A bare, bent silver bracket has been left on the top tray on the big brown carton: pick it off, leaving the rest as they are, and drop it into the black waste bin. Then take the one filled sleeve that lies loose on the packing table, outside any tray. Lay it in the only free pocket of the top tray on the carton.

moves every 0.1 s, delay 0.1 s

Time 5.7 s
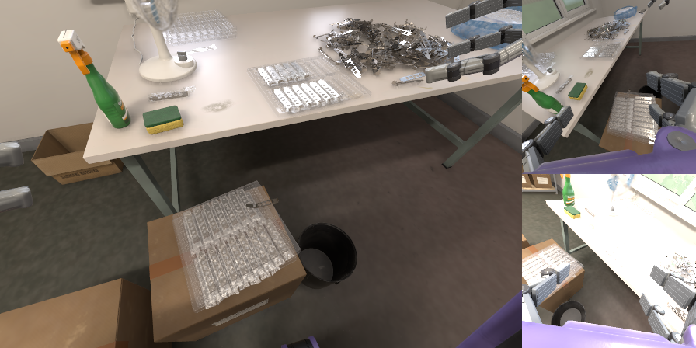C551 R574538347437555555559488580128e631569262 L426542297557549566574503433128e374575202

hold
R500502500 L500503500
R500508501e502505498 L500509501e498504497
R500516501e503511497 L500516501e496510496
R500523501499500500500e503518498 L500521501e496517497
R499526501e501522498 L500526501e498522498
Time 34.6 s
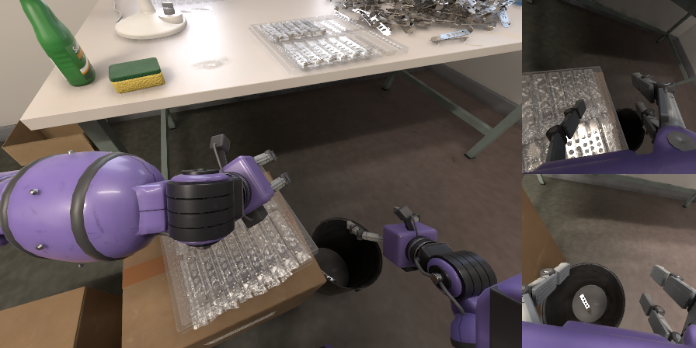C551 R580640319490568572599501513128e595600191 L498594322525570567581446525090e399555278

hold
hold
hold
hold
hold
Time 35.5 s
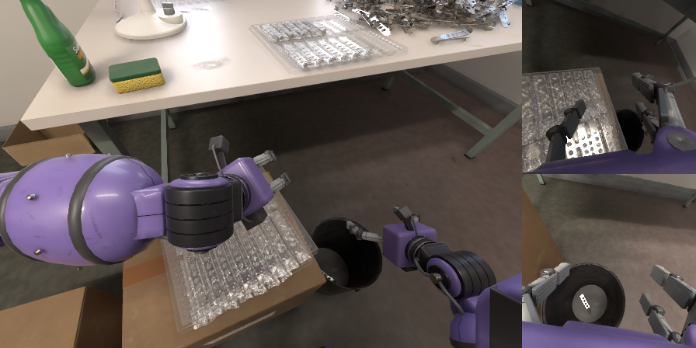C551 R580640319490568572599501513128e595600191 L498594321525569568581447525090e399556278

done
